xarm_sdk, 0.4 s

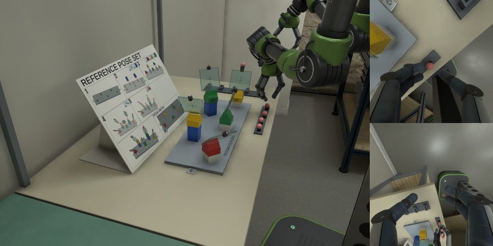R 397 -413 181, -4 10 -99, -99 -10 3, 54, tips 0 -36 145, 12 35 146, -12 35 146. L 333 -87 65, 1 0 -100, -57 -82 0, 29, tips 0 23 145, 12 -23 147, -12 -23 146. Base. Camera -49 1041 550, 51 -72 -47, -82 -57 0
right.set_servo_cartesian([396.8, -413.1, 180.9, 178.1, 5.7, -84.3])
right.set_gripper_position(363)
right.move_thumb(0.0, -36.2, 145.0)
right.move_index(11.5, 34.8, 146.4)
right.move_middle(-11.5, 34.8, 146.4)
left.set_servo_cartesian([332.6, -86.6, 64.9, -179.9, -0.3, -34.6])
left.set_gripper_position(197)
left.move_thumb(0.0, 23.5, 145.3)
left.move_index(11.5, -23.2, 146.7)
left.move_middle(-11.5, -22.6, 146.3)
base.move(0.0, 0.0, 0.0)

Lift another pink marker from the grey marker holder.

right.set_servo_cartesian([396.5, -412.9, 181.1, 178.1, 5.6, -84.3])
right.set_gripper_position(368)
right.move_thumb(0.0, -36.5, 145.1)
right.move_index(11.5, 35.5, 146.4)
right.move_middle(-11.5, 35.4, 146.5)
left.set_servo_cartesian([331.8, -85.5, 49.0, -179.9, -0.2, -35.1])
left.set_gripper_position(173)
left.move_thumb(0.0, 20.5, 145.3)
left.move_index(11.5, -19.2, 146.7)
left.move_middle(-11.5, -19.6, 146.3)
base.move(0.0, 0.1, 0.0)
